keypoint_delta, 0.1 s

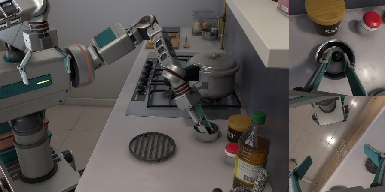R -362 424 1012, -1 100 2, 80 0 60, 144. L 230 672 1020, 49 81 -32, -54 0 -84, 28. Camera 1605, -1 45 89, 100 3 0

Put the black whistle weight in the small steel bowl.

R500500500496500497503500503 L500500500491501487508501512
